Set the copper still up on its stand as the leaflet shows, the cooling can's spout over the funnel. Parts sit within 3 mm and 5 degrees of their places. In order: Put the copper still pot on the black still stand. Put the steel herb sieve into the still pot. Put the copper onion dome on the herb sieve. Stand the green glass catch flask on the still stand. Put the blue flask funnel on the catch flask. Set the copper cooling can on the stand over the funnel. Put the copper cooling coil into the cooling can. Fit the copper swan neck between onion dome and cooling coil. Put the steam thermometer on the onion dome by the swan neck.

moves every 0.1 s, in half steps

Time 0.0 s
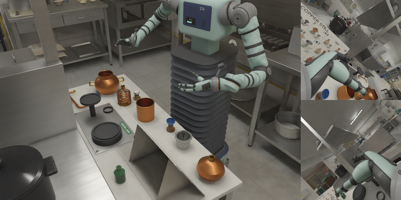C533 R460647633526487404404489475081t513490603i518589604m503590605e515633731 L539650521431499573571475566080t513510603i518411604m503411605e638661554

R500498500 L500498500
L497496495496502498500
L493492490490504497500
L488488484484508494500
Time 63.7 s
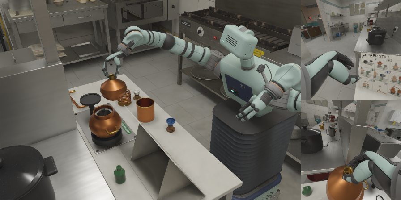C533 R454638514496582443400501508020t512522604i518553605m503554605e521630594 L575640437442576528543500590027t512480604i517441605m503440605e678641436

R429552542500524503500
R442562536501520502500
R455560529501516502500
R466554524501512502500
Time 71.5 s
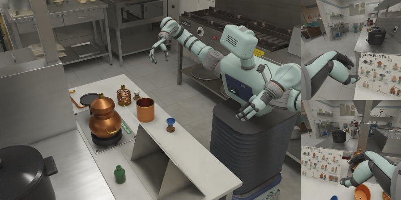C533 R511639554522574437406500467046t513510605i518569605m503568605e542638655 L575640438442576528543500590027t512480604i517441605m503440605e677641436

B499505495
B497510490
B496516485
B495522480
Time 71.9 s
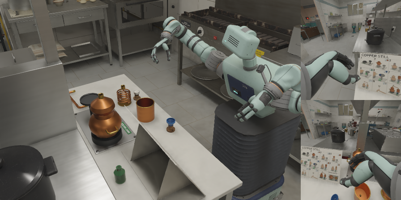C533 R514639555520574436404500470046t513510605i518569605m503568605e547638655 L574639437443577530546500589027t512480604i517441605m503440605e677641432

B494527475
B494531470
B493536465
B491541461
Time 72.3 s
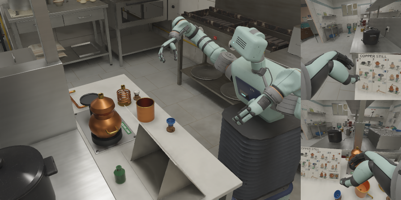C533 R523640556514574435402501480046t513510605i518569605m503568605e564638653 L571640433446577535555500584027t512480604i517441605m503440605e673641419

B491546457
B491549454
B490553450
B489557447
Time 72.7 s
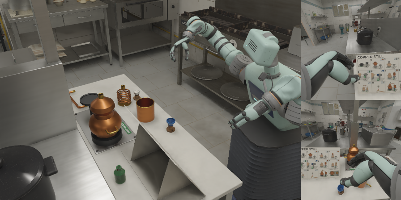C533 R537639557504574433400500495046t513510605i518569605m503568605e591638646 L567640427452577543566500575027t512480604i517441605m503440605e665641399

B488560443
B488562441
B488565439
B488568437
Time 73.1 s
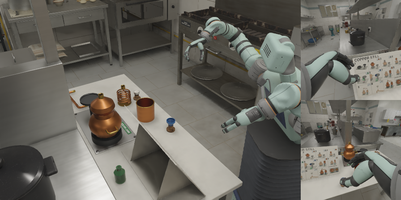C533 R555639554491574434401500513046t513510605i518569605m503568605e623638633 L560639421460576551579500561027t512480604i517441605m503440605e652641376

B488569435
B488570434
B487571433
B487572432
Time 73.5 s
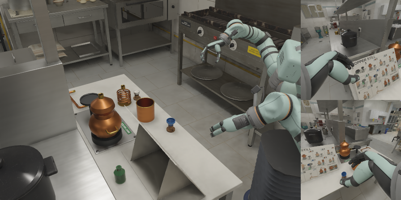C533 R573639548478574437406500533046t513510605i518569605m503568605e656638611 L551640416472576558590500544027t512480604i517441605m503440605e632641354

B487572432
B487572433
B488571434
B488570434
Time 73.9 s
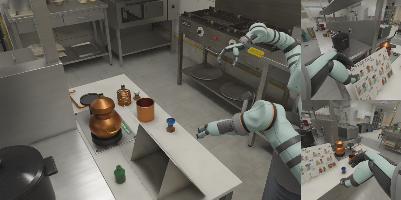C533 R588639538467574442413500550046t513510605i518569605m503568605e684638581 L542640413483576562596500527027t512480604i517441605m503440605e607641335

B488568436
R503498500 B488566438
B488563440
B489561442
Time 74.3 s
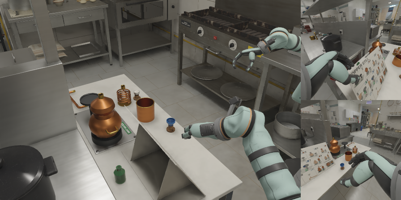C533 R603639525455575450426500567046t513510605i518569605m503568605e704638550 L532640412496576564600500505027t512480604i517441605m503440605e582641323

B490558445
B490555449
B490551453
B490547456
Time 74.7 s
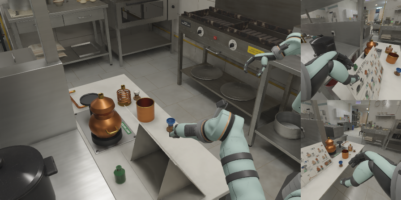C533 R611639513448575458437500578046t513510605i518569605m503568605e716638522 L523640413507576564599500490027t512480604i517441605m503440605e559641317

B491542459
B492538464
B493533468
B494528473
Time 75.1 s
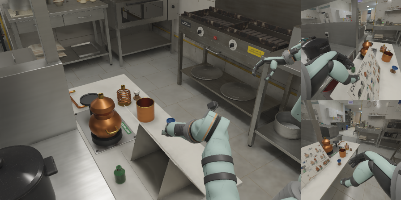C533 R616639504444575464446500584046t513510605i518569605m503568605e722638500 L518640414513576563598500479027t512480604i517441605m503440605e542641315

B495523478
B496518483
B498513488
B499508493
